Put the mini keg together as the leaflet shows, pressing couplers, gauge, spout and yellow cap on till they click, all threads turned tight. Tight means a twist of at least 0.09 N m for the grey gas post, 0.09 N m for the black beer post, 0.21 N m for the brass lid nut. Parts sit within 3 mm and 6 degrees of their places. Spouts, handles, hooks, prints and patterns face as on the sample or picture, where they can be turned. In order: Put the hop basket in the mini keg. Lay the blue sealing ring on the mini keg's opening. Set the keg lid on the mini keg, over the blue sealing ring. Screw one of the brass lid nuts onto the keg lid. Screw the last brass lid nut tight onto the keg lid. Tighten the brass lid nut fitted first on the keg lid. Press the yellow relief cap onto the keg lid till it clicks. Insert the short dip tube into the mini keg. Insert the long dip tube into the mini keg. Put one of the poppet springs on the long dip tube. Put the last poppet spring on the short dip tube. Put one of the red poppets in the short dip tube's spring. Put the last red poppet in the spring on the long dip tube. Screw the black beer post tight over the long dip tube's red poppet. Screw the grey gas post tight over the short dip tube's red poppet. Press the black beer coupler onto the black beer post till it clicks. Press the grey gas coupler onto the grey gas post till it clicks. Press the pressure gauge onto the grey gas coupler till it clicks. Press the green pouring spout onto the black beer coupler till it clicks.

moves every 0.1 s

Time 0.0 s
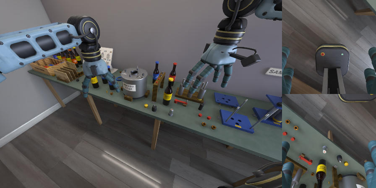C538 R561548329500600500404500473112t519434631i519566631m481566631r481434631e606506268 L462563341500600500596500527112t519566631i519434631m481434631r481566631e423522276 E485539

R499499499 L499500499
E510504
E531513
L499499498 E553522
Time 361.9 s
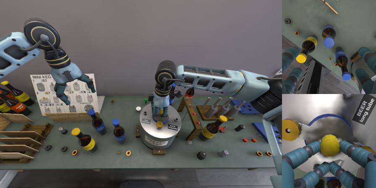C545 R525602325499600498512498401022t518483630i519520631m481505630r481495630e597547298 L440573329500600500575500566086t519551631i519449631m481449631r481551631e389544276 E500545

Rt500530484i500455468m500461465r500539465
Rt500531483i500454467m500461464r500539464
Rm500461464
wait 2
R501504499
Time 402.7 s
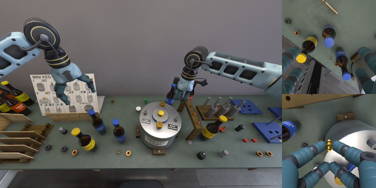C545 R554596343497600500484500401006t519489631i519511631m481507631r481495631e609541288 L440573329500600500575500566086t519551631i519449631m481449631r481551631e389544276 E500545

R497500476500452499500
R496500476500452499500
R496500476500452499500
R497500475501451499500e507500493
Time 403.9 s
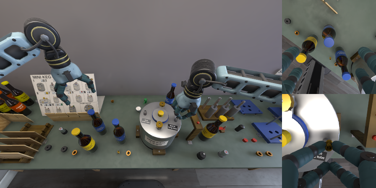C545 R550597318500600503600500506006t519489631i519511631m481507631r481495631e617543280 L440573329500600500575500566086t519551631i519449631m481449631r481551631e389544276 E500545

R498510484500470500500
R499509491500482500500
hold
R500502498
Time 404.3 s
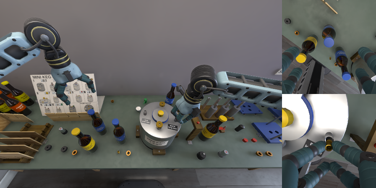C545 R550600316499600503596500527006t519489631i519511631m481507631r481495631e618545279 L440573329500600500575500566086t519551631i519449631m481449631r481551631e389544276 E500545

hold
R500500499500500500500
hold
R500501499499500501500
R500505500499500502500
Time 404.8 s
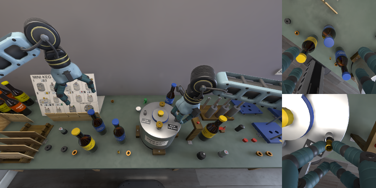C545 R550600315499600502596501527006t519489631i519511631m481507631r481495631e618545279 L440573329500600500575500566086t519551631i519449631m481449631r481551631e389544276 E500545

R500509500498500503500
R501511500499500502500
R501509499
R500505499t500504499i500491496
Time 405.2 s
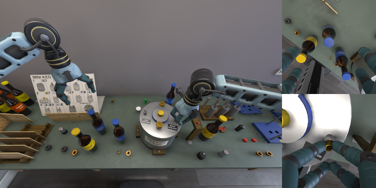C545 R550603316497600501596503527006t519489631i519511631m481507631r481495631e619546278 L440573329500600500575500566086t519551631i519449631m481449631r481551631e389544276 E500545

hold
hold
hold
Rt500502499i500496499m500497499r500503499
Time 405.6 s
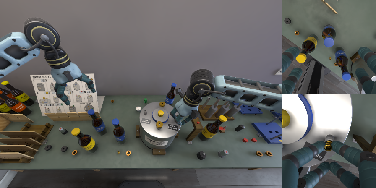C545 R550604316497600501596503527006t519488632i519510631m481507631r481495631e619547279 L440573329500600500575500566086t519551631i519449631m481449631r481551631e389544276 E500545

Rt500501500i500501500m500501500r500501500
Rt500498500i500502500m500502500r500498500
Rt500496500i500504500m500504500r500496500
Rt500491500i500509500m500510500r500487500
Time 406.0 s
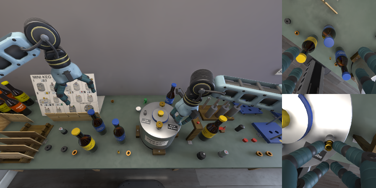C545 R550604316497600501596503527012t519485632i519514631m481510631r481492631e619547279 L440573329500600500575500566086t519551631i519449631m481449631r481551631e389544276 E500545

Rt500494500i500507500
Ri500504500
Rt500500499
hold
Rm500501500
hold
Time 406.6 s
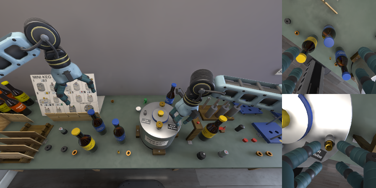C545 R550604316497600501596503527022t519481631i519519631m481519631r481481631e619547279 L440573329500600500575500566086t519551631i519449631m481449631r481551631e389544276 E500545

hold
R500488499
R500477499e498489500
R500470499500500498500
R500472499499500497500
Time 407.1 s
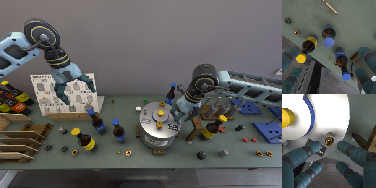C545 R550598316497600501596503527022t519481631i519519631m481519631r481481631e618544278 L440573329500600500575500566086t519551631i519449631m481449631r481551631e389544276 E500545

R500480499499500497500
R500490499
hold
hold
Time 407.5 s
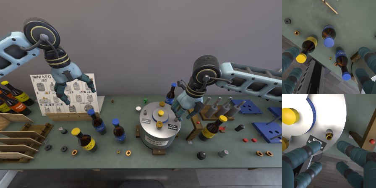C545 R550593316500600500596500527022t519481631i519519631m481519631r481481631e617542279 L440573329500600500575500566086t519551631i519449631m481449631r481551631e389544276 E500545

hold
B495500500
B483500500
B468501500
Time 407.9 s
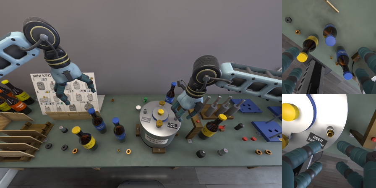C545 R550593315500600499596500527022t519481631i519519631m481519631r481481631e617541279 L440574328500600499575500566086t519551631i519449631m481449631r481551631e389544276 E500545

B458501499
B457501499
B466500500
B483500500
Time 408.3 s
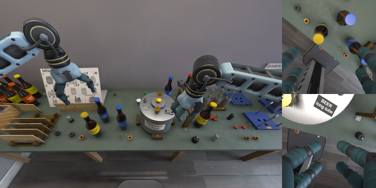C544 R550592317500600501596500527022t519481631i519519631m481519631r481481631e617542284 L440573330500600501575499566086t519551631i519449631m481449631r481551631e389544281 E500545

hold
hold
hold
hold
